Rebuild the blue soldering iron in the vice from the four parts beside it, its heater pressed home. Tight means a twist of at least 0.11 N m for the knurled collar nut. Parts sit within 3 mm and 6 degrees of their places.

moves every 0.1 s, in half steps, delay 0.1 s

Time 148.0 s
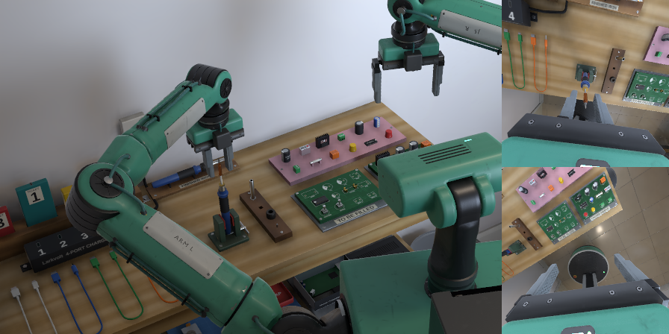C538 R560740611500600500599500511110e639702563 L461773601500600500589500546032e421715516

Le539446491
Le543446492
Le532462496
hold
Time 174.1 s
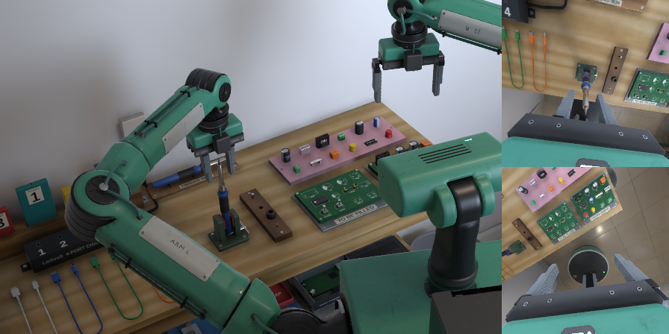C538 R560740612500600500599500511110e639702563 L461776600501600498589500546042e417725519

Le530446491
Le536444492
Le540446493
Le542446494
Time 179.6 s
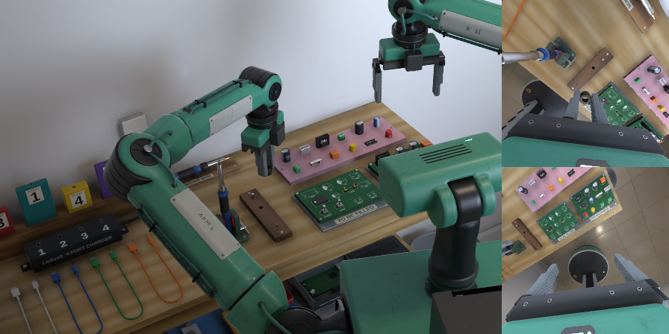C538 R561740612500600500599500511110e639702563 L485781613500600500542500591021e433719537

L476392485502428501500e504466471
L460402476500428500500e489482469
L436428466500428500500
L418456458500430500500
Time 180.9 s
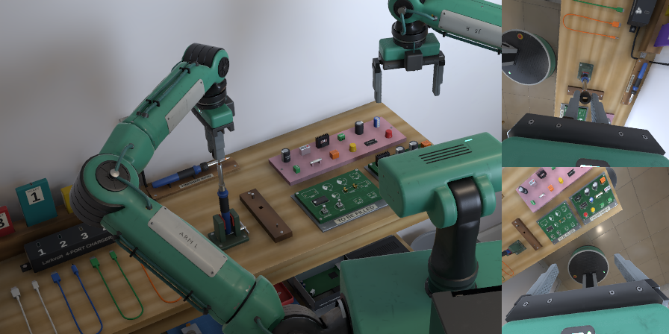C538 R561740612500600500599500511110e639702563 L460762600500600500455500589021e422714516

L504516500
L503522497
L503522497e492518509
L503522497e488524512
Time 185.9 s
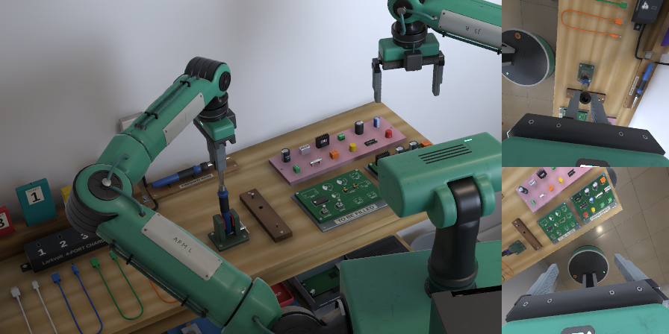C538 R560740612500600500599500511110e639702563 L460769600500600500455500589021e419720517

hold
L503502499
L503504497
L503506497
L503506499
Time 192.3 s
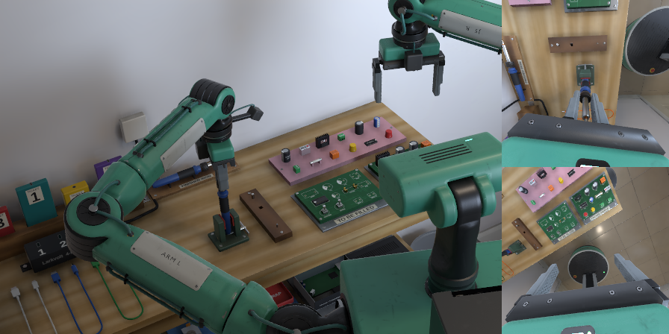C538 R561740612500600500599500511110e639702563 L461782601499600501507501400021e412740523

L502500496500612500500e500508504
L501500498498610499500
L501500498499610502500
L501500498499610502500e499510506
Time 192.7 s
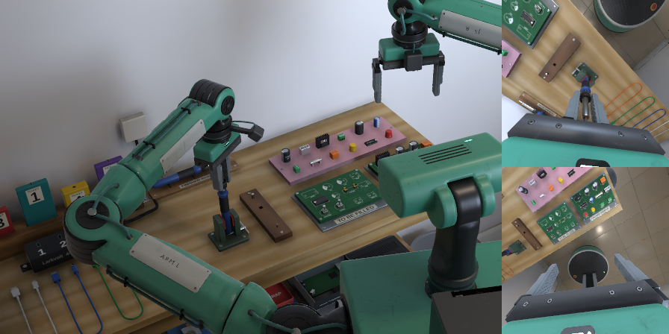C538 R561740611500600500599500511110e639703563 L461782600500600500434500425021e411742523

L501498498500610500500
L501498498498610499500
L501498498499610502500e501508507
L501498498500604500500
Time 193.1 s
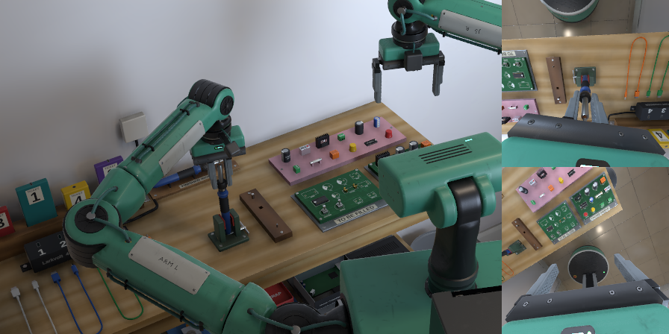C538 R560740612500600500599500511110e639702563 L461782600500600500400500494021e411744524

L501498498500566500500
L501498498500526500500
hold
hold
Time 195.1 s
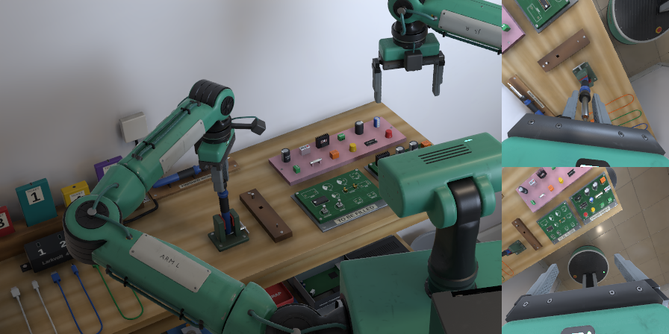C538 R561740612500600500599500511110e639703563 L461782600500600501494501400027e412740522

L503496499500384500500e506484501
L503498497500386500500
L501498498502386501500
L501498498502386501500e506488502
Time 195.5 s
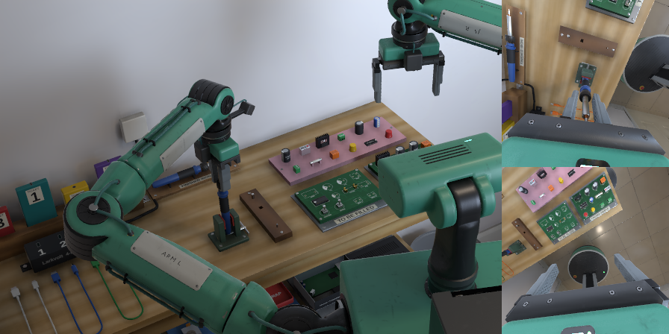C538 R561740612500600500599500511110e639703563 L461783600499600500569501428027e412738522

L501496498500384500500
L503496497500384500500e508480501
L503498497500386500500
L503498499502386501500e507484499
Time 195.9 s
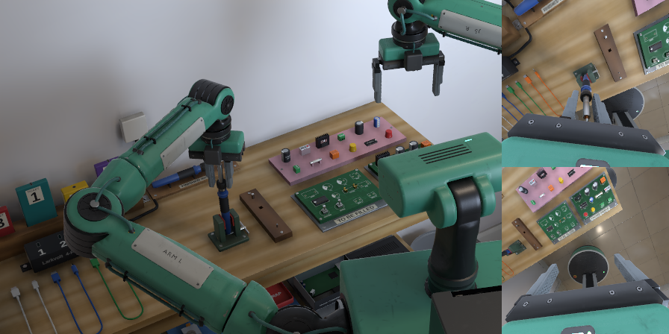C538 R560740612500600500599500511110e639702563 L461782600499600500600501502027e413734521

L501498498502384501500
L503496499502384501500e507484499
L503498497500384500500
L503498497500386500500e507482499
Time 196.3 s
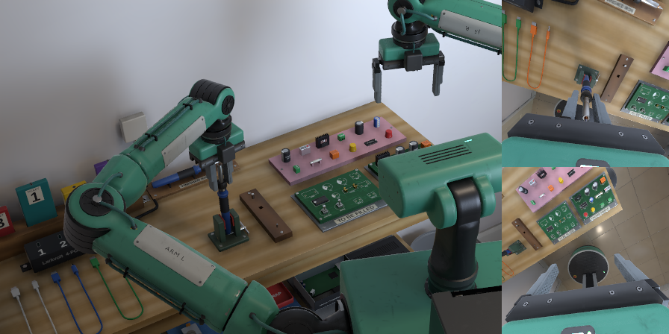C538 R560740612500600500599500511110e639703563 L461782600499600500574501568027e414732520

L501498498502384501500
L501498498502384501500e508480497
L503498499503386499500
L503496499503386499500e510480498
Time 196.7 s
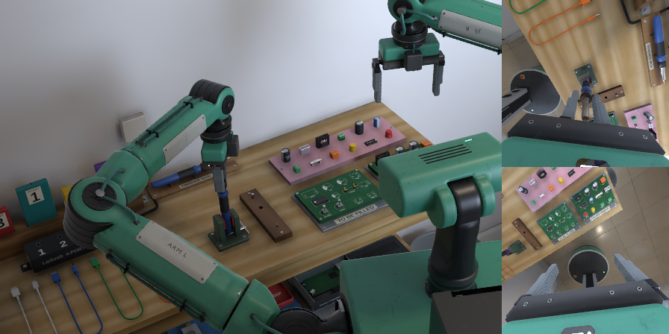C538 R560740612500600500599500511110e639702563 L461783600499600500490500599027e415727519

L501496498500392500500
L502498496500430500500
hold
L503498499500496500500
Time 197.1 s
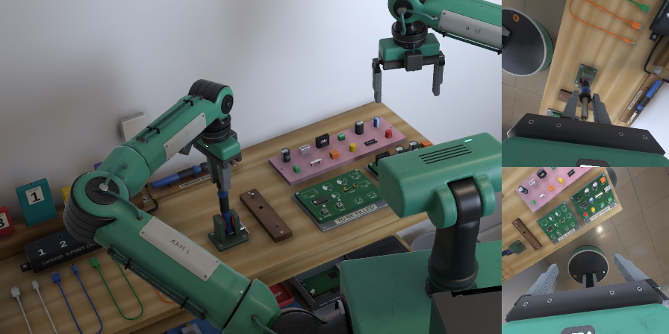C538 R561740612500600500599500511110e639702563 L461782600500600500434500575027e416725518

L503498499500500500491
L503498499
hold
L503498499
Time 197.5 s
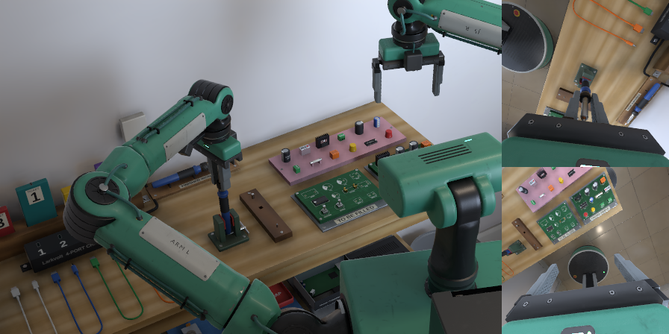C538 R560740612500600500599500511110e639702563 L461782600500600500434500575021e416725518

L503498499500508500500
L503498499500546500500
L503498499500590500500e497512507
L503498499500612500500
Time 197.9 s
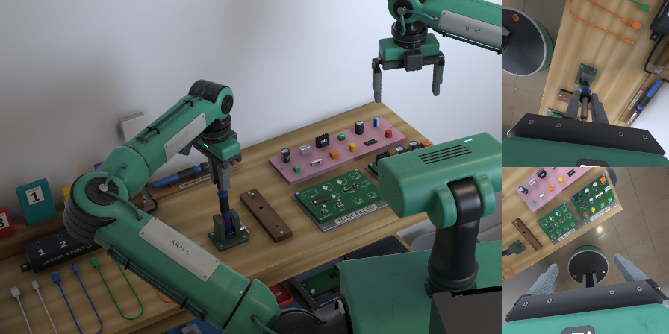C538 R560740612500600500599500511110e639702563 L461782600500600500452500588022e416727519

L503498497500616500500
L503498497500616500500e496518509
L503498497500618500500
L503498497499616502500e498514510
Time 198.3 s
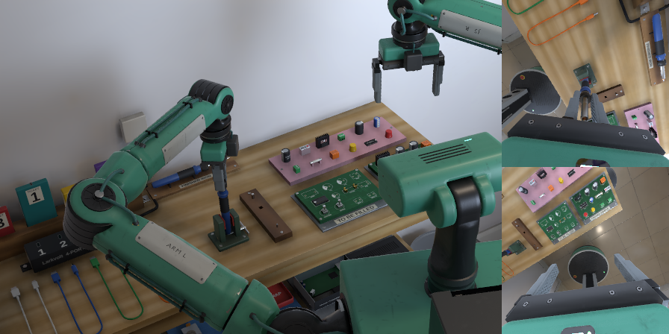C538 R560740612500600500599500511110e639702563 L461783601500600500532500595022e414730520

L503498497497616501500
L502498496498618499500e499514508
L502498494498618499500
L502498494500618500500
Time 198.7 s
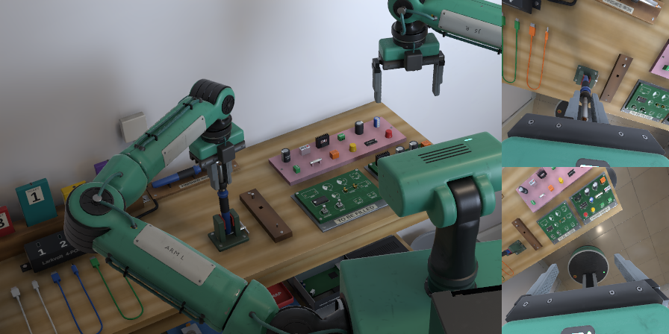C538 R561740612500600500599500511110e639703563 L461783601499600500592500540022e413734521

L502498494499616502500e497514507
L502498496499616502500
L502498496497618501500e500510509
L500498496497618501500
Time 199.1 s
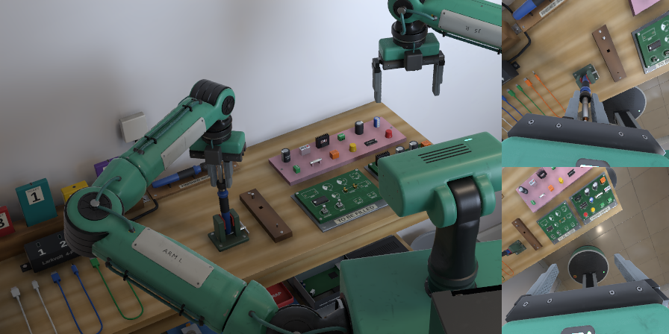C538 R561740612500600500599500511110e639702563 L461783601499600501591501459022e413737522

L500498496499616502500e499512506
L500498496499616502500
L500498496499616502500e499510506
L499496497499616502500
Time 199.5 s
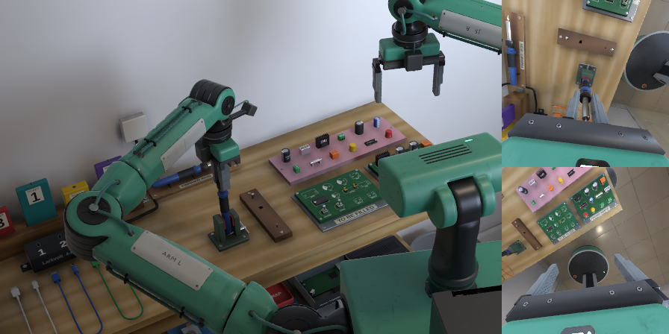C538 R561740612500600500599500511110e639702563 L461783601499600501530501405022e412739522

L499496497500616500500e499510506
L499496497498616499500
L499496497499618502500e500512509
L499496497499618502500
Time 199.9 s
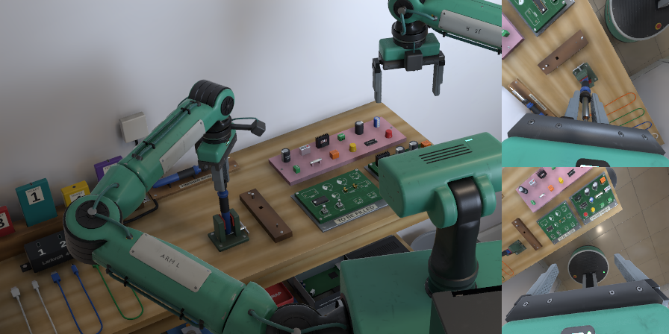C538 R561740612500600500599500511110e639702563 L461783600500600500450500413022e411742523

L501496498500616500500e501508507
L500496500500616500500
L500496500500616500500e501508507
L500496500500616500500
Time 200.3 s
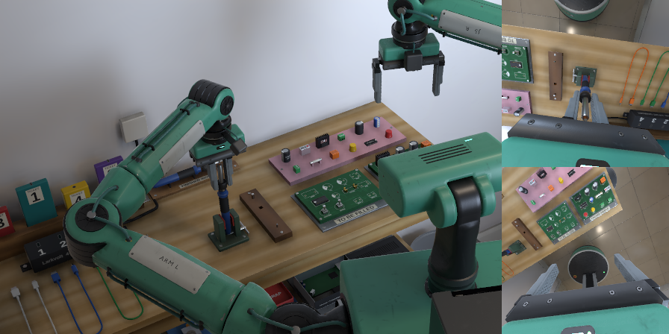C538 R560740611500600500599500511110e639702563 L461783600500600500402500479022e411744524

L501496498500610500500e500508504
L501496498502570501500
L503496499502528501500
hold
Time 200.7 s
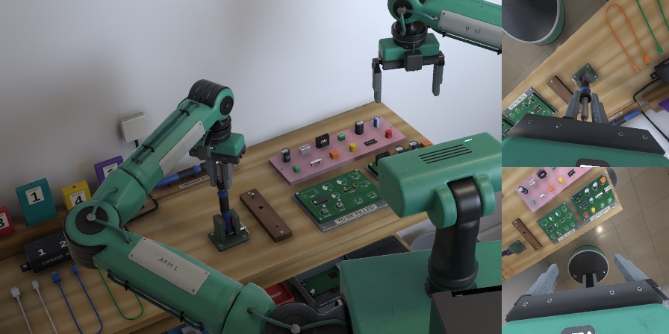C538 R560740612500600500599500511110e639702563 L461783600500600500408500540022e411745524

hold
L503496499500500500500
hold
L503496499500500500510
L503496499500500500505
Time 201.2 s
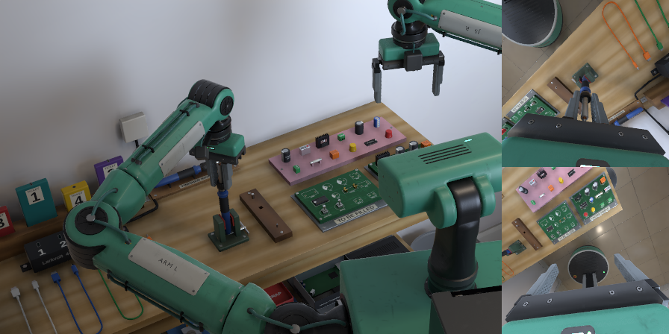C538 R560740612500600500599500511110e639702563 L461783600500600500409500541031e411745524

hold
hold
L501498498500474500500
L501498498502430501500
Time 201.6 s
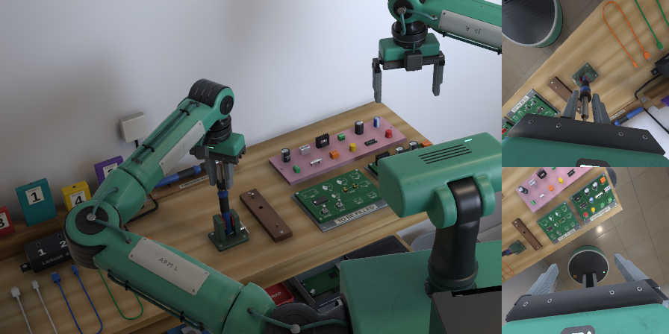C538 R561740612500600500599500511110e639702563 L461782601500600500406500535027e411745524

L501498498502398501500e503488499
L503498499500386500500
L503496497500382500500
L503498497500382500500e504488500
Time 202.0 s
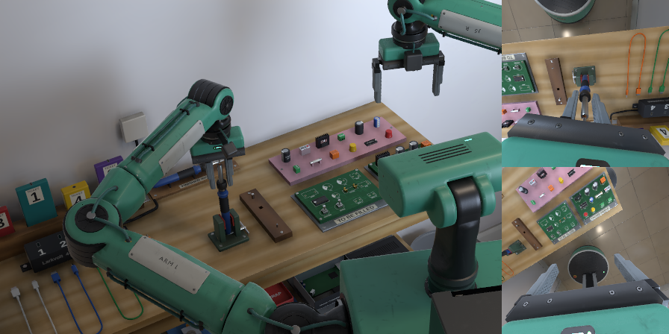C538 R561740611500600500599500511110e639702563 L461783601500600500408500460027e411743524

L501498498502384501500
L503498499502384501500
L501498498500382500500e504490502
L501498498500382500500
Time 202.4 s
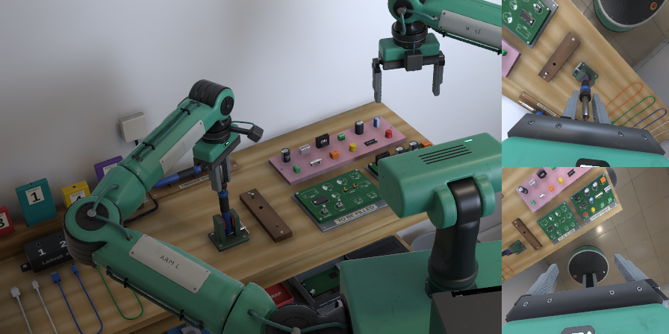C538 R560740612500600500599500511110e639702563 L461783601500600501469500405027e412741523

L503496499500384500500e504484500
L503498497502384501500
L503496497502382501500e506484501
L502498496500382500500
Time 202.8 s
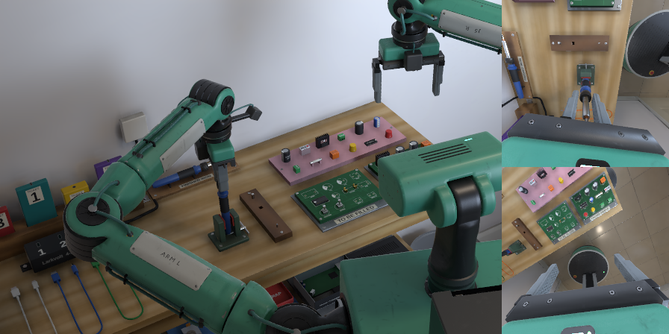C538 R561740612500600500599500511110e639702563 L461783600499600501549501413027e412738522

L501496498500382500500e506486501
L501498498500382500500
L503498499502384501500e506484501
L503498499502384501500
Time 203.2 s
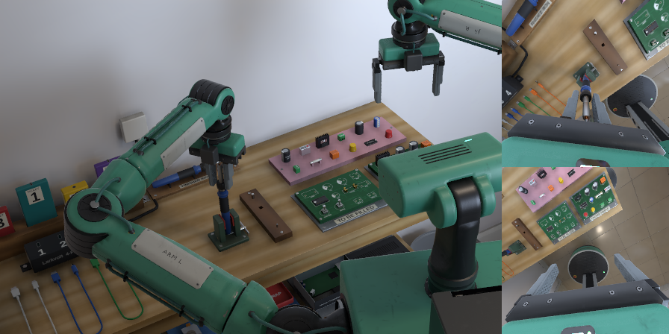C538 R560740612500600500599500511110e639702563 L461783601499600500598501478027e413735521

L503498497500384500500e506484501
L503496497501382498500
L501496498502384501500e507484499
L501498498502384501500
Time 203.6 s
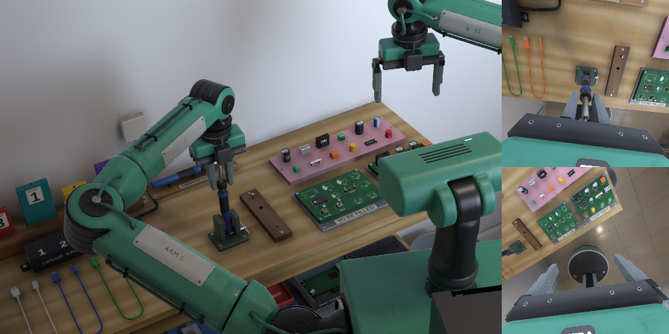C538 R561740612500600500599500511110e639702563 L461783600499600500582501558027e414732521

L503498499500384500500e509482500
L503498499500384500500
L501496498502382501500
L502498496502382501500e508482497
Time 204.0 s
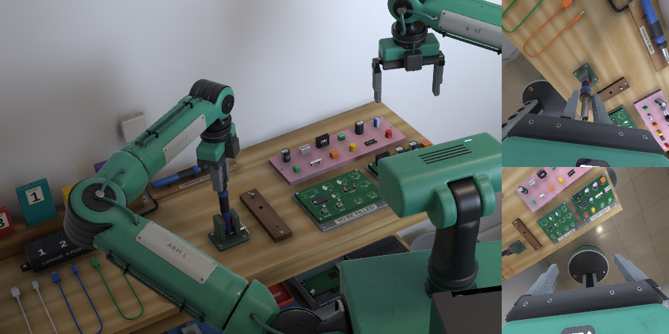C538 R561740612500600500599500511110e639702563 L461783601499600500512500599027e415729520

L502498496502384501500
L503496499502384501500e512476498
L503496499500408500500
L503498499500452500500
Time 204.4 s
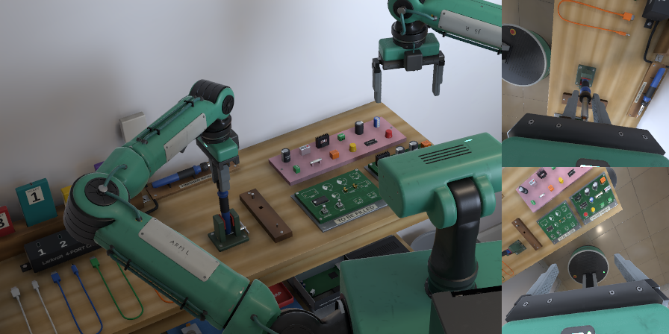C538 R561740612500600500599500511110e639702563 L461782601500600500439500579027e417725519

hold
hold
L502498496500500500492
hold
hold
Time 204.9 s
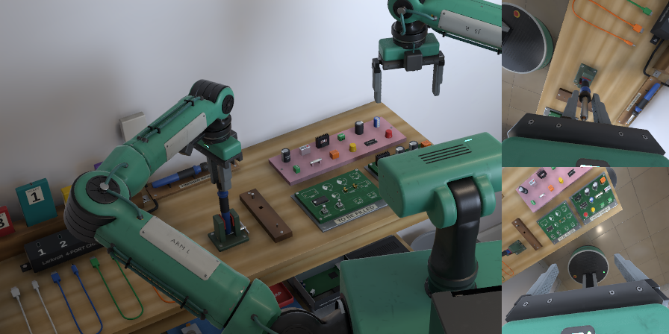C538 R561740612500600500599500511110e639702563 L461783600500600500434500575021e417725519

L503498499
L503498499500526500500
L503498499500570500500
L503498499500604500500e495516507
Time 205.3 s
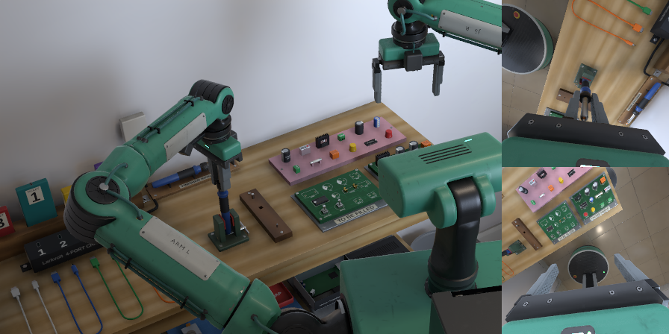C538 R560740611500600500599500511110e639702563 L461783600500600500444500583021e416727519

L503498499500614500500
L503498497500616500500e496516509
L503498497498616499500
L503498497498618499500e496516509
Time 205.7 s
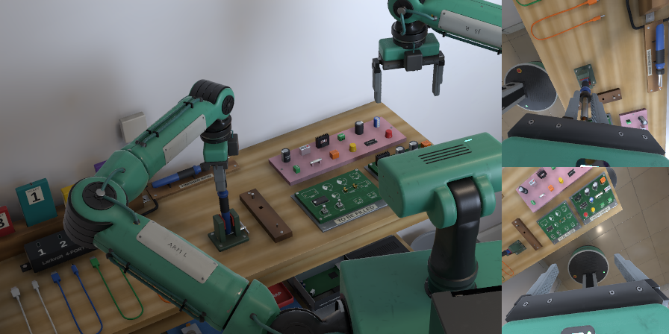C538 R560740612500600500599500511110e639702563 L461783601499600500521500598021e415730520

L503498497498618499500
L502498496500618500500e497516507
L502498496500616500500
L502498496498616499500e499514508
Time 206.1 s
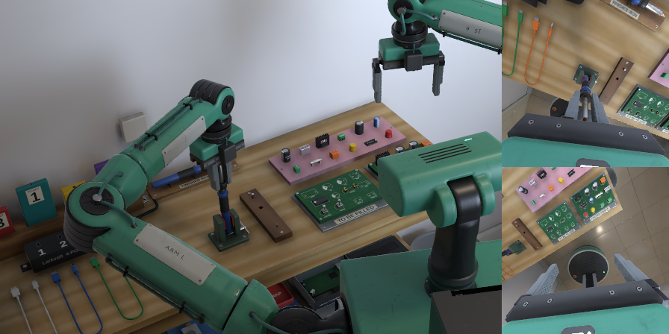C538 R561740612500600500599500511110e639702563 L461783601499600501587500549021e413733521

L502498494497618501500
L502498496499616502500
L502498496499616502500e499514508
L500498496497618501500
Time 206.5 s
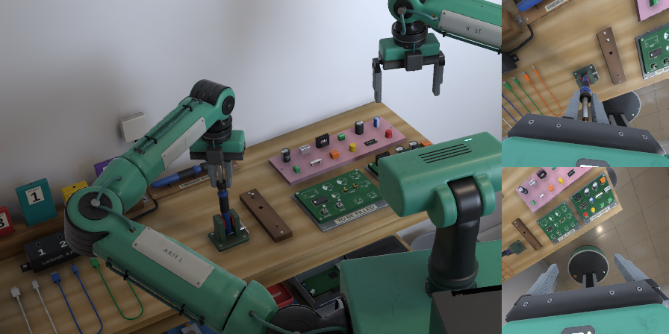C538 R561740612500600500599500511110e639702563 L461783601499600501595501469021e413737522

L500498496497618501500e499510506
L500498496500616500500
L500498496500616500500e499510506
L499498497499618502500
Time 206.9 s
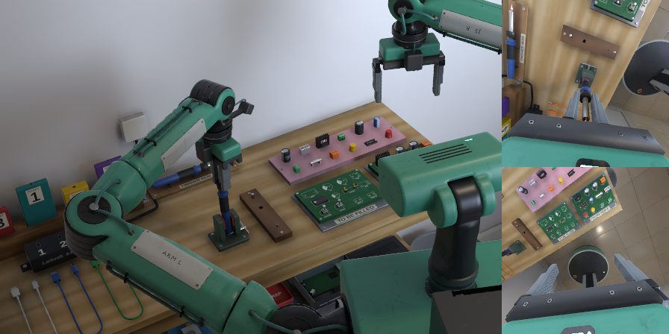C538 R561740612500600500599500511110e639702563 L461783601500600501541501409021e412739522

L499498497499618502500
L499498497499616502500e501510507
L499498497499616502500
L499498497499616502500
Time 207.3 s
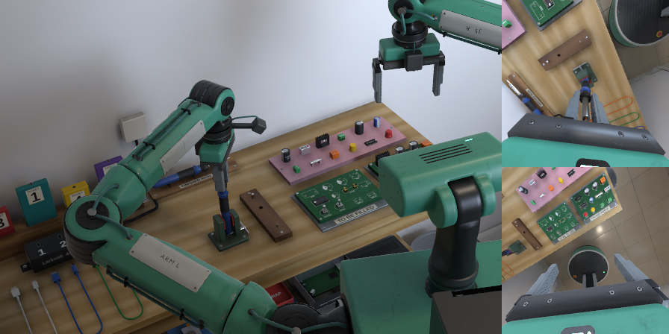C538 R561740612500600500599500511110e639703563 L461783601500600501459501409021e411742523

L499498497498616499500e499510506
L501496498497616501500
L501496498499616502500e501506507
L501496498500618500500
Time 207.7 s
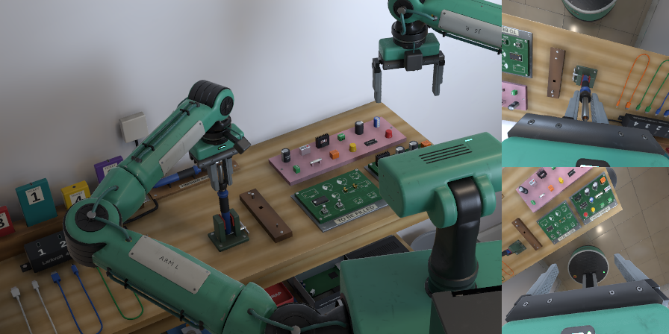C538 R560740612500600500599500511110e639702563 L461783600500600500405500469021e411744524

L501496498500618500500e501508507
L501496498500592500500
L501496498500546500500
L503496499500514500500
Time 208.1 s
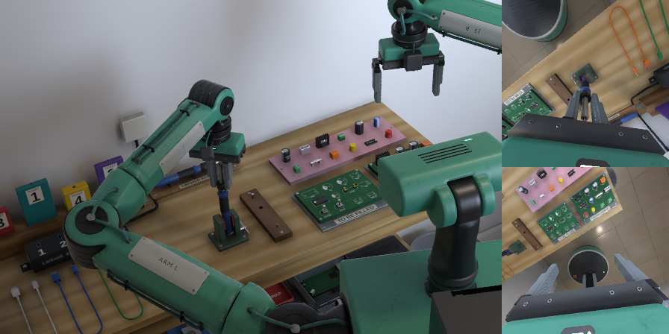C538 R560740612500600500599500511110e639702563 L461783600500600500408500539021e411745524

hold
hold
L503496499500498500506
hold
